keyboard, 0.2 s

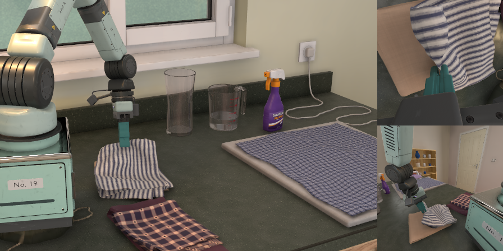R -180 668 1694, 6 96 -29, 21 -30 -93, 3. Camera 767, 1 34 94, 100 -2 0

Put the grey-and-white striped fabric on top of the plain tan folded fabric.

> a7 f30 w30 k3 l1 x3
